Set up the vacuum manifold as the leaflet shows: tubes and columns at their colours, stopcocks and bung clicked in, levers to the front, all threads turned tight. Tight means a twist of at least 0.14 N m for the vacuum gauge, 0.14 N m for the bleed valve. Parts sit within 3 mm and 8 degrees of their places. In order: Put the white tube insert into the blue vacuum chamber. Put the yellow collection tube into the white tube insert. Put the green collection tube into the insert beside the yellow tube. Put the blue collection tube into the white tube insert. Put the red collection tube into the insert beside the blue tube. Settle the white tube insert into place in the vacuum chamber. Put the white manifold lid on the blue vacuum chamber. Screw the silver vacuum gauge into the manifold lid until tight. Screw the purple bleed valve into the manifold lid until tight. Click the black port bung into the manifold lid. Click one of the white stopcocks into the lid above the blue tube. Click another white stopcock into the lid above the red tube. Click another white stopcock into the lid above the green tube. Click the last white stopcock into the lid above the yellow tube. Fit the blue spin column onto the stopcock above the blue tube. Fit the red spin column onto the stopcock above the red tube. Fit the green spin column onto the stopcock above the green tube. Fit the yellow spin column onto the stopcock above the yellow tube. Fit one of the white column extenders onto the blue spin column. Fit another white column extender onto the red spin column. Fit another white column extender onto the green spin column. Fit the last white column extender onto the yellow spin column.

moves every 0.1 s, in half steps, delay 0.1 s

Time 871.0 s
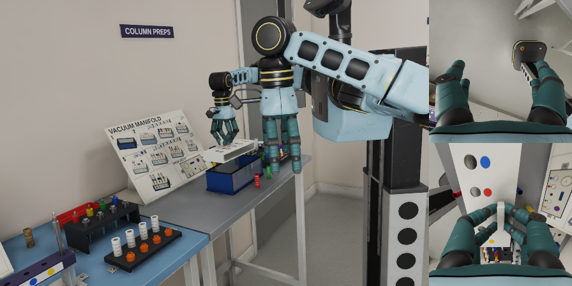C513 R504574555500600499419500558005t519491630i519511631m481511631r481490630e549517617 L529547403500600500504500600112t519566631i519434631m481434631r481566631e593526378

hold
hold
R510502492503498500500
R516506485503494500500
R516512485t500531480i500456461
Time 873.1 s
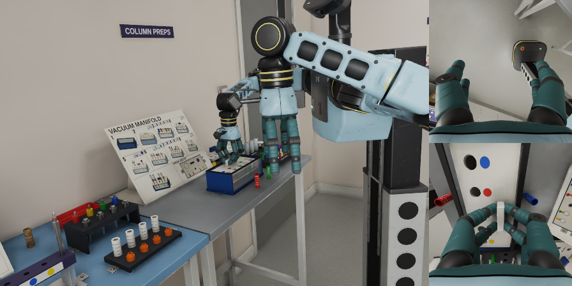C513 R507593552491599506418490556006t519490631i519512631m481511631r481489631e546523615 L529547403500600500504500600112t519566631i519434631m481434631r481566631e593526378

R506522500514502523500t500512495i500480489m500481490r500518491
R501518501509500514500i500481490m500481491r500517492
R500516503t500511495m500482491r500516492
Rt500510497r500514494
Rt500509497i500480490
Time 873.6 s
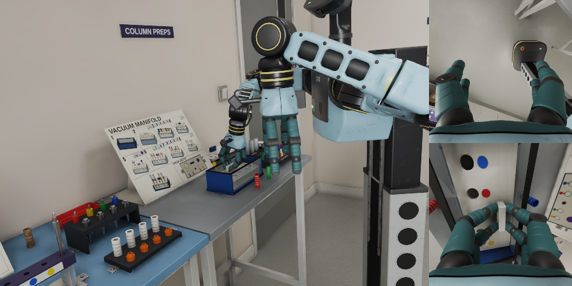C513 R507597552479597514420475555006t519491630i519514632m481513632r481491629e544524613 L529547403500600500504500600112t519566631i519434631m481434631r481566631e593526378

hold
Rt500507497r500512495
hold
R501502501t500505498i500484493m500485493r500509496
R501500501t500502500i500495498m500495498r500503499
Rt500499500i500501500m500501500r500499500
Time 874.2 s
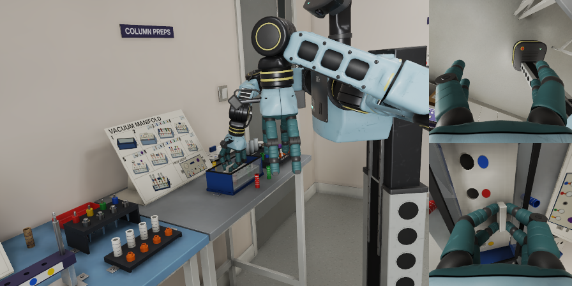C513 R507597552479597514420475555007t519491630i519515632m481514632r481491629e544524613 L529547403500600500504500600112t519566631i519434631m481434631r481566631e593526378

Rt500497500i500503500m500503500r500497500
Rt500495500i500504499m500504499r500495500
hold
R500494503i500504500m500503500r500498500
R500474503500502500500m500504501r500501500
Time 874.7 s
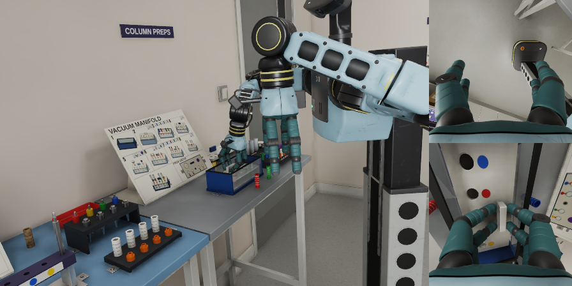C513 R507597552479597515420474555015t519486630i519517631m481517631r481486630e544524613 L529547403500600500504500600112t519566631i519434631m481434631r481566631e593526378

R496450504500508497500i500504501r500501500
R484420512498520490500t500499500i500501500m500501500r500500501
R463402523498534482500t500498501i500498500m500499500r500498501
R431406540496550472500m500498500r500497501
R401428556493560466500
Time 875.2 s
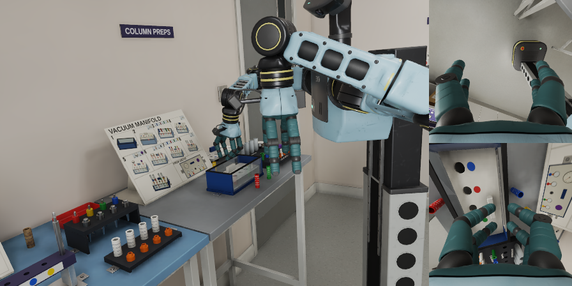C513 R502582555490598516429482568018t519484631i519518631m481519632r481485630e544519613 L530547403500600500504500600112t519566631i519434631m481434631r481566631e593526378

R382454566490560467500t500499500
R382476568490552472500
R407488556492538482500
R437494540495526490500
R470496521498514496500
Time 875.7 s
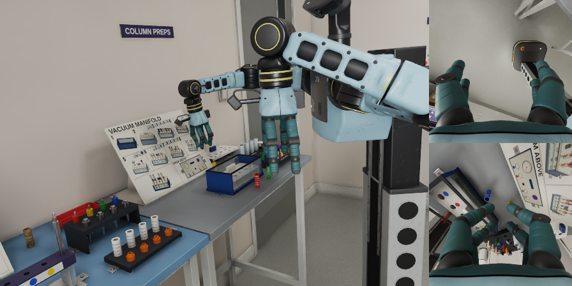C513 R480575568515599508456500590018t519483631i519518631m481518632r481484631e537518604 L529547403500600500504500600112t519566631i519434631m481434631r481566631e593526378

R488498511
hold
hold
hold
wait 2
B498496501
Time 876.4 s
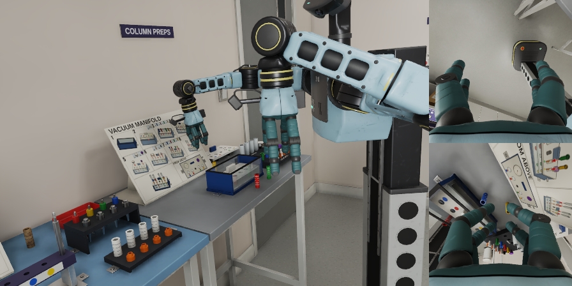C513 R478575569516598507459500591018t519483631i519518631m481518632r481484631e536519603 L529547403500600500504500600112t519566631i519434631m481434631r481566631e593526378

B491486503
B484474505
R509498511 B481467506
B483471505
B490483503
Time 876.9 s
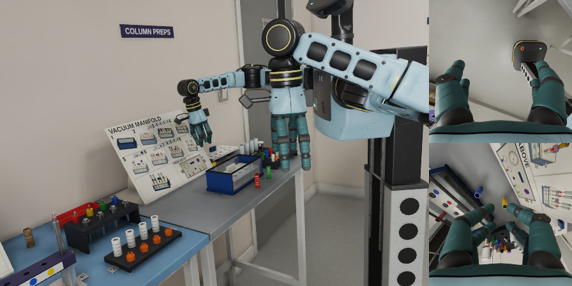C513 R484575578515598508457500590018t519483631i519518631m481518632r481484631e542518614 L538547413500600500503500600112t519566631i519434631m481434631r481566631e603526389

hold
hold
hold
hold
hold
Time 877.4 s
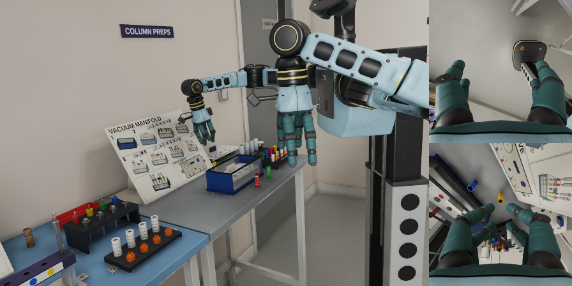C513 R484575578516598508457499590018t519483631i519518631m481518632r481484631e542519615 L539548413500600501503499600112t519566631i519434631m481434631r481566631e604526390

hold
hold
hold
hold
hold
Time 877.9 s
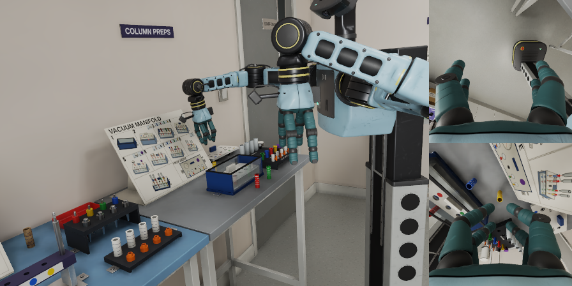C513 R485575579516598508457500590018t519483631i519518631m481518632r481484631e542519615 L539547415500600500503500600112t519566631i519434631m481434631r481566631e604526390

hold
hold
R503520503t500496500i500503500m500503500r500495501
R501544501
R503572503i500503500m500503499r500496500
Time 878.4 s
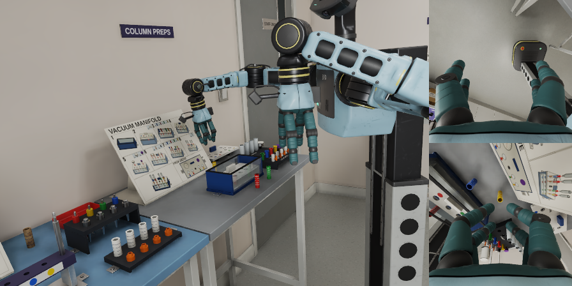C513 R485577579516598508457500590021t519481631i519519631m481519632r481482631e542520615 L540547415500600500503500600112t519566631i519434631m481434631r481566631e604526390

R503586503
R504580504
R503560503499500501500
R504532501
hold
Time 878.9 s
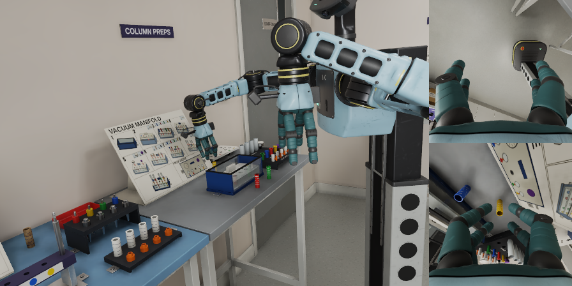C513 R485593580516598508457500590025t519479631i519521631m481521631r481479631e542526614 L540547415500600500503500600112t519566631i519434631m481434631r481566631e604526390

hold
hold
hold
R500516500
R501530499
R501540499
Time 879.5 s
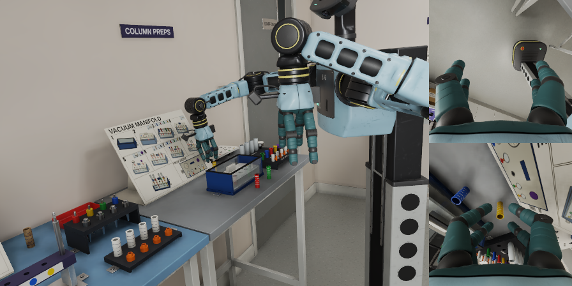C513 R486595580516598507457500590026t519479631i519521631m481521631r481479631e542527614 L540547415500600500503500600112t519566631i519434631m481434631r481566631e604526390

R501534501
R501524501
hold
hold
hold
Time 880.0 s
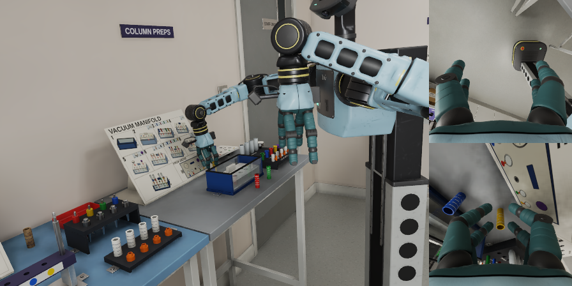C513 R485601579516598507457500590026t519479631i519521631m481521631r481479631e541529613 L540547415500600500503500600112t519566631i519434631m481434631r481566631e604526390

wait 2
Rt500505500i500494500m500496500r500504500
R503500503
Rt500505500i500494500m500496500r500504500
Rt500505500i500494500m500496500r500504500
R503500500t500505500i500494500m500496500r500504500
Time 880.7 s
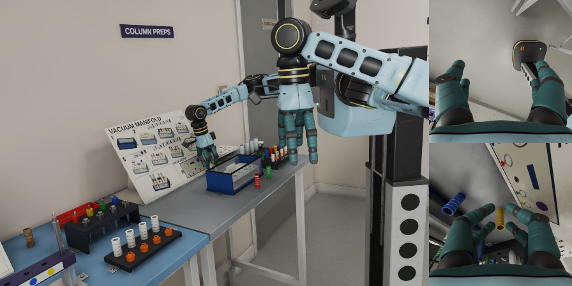C513 R485601579516599507457500590013t519485631i519514631m481517631r481483631e541529613 L540547415500600500503500600112t519566631i519434631m481434631r481566631e604526390

Rt500505500i500494499m500496500r500504500
Rt500505500i500494499m500496500r500504500
R501500501t500505500i500494500m500501500r500499500
Rt500505500r500499500
R501496501t500502499i500498499m500496499r500505499
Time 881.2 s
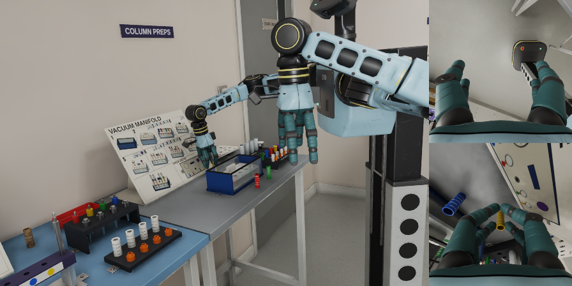C513 R485601579516599507457500590000t519493631i519507631m481516631r481485631e541529613 L540547415500600500503500600112t519566631i519434631m481434631r481566631e604526390

R503476503500502500500t500504497i500494496m500490497r500510497
R506448500500504500500t500501498i500497497m500494498r500506498
R519412493500508500500t500501499r500505498
R539392484500514500500i500498499
R571396469500518500500
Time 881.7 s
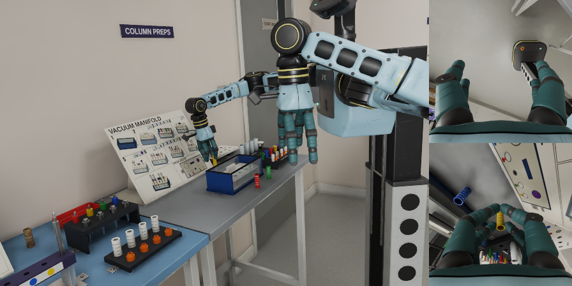C513 R488589578515599507461500592000t519493630i519506630m481514631r481486631e543524616 L540547415500600500503500600112t519566631i519434631m481434631r481566631e604526390

R601418456500522497500e530462538
R626452447500522497500
R637484440500522497500
R630518442500520497500
R611540452498518496500
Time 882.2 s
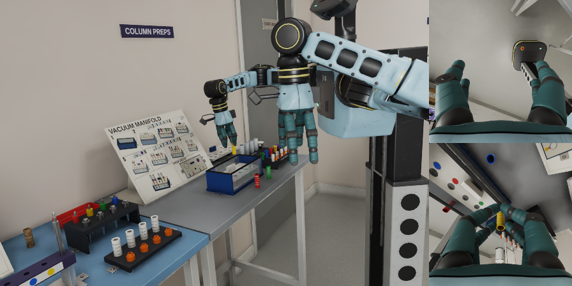C513 R512579566515599505476499597000t519493630i519506630m481514631r481486631e550520625 L540547415500600500503500600112t519566631i519434631m481434631r481566631e603526390

R575550468498512496500
R542548484498508496500
R518532495
hold
hold
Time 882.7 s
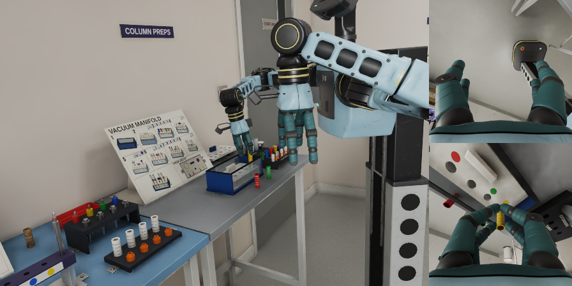C513 R522587562518598503482500598000t519493630i519506630m481514631r481486631e551523626 L540547415500600500503500600112t519566631i519434631m481434631r481566631e603526390

hold
R501506501499500501500
R500512500
R500520500
R503524500
R503530500
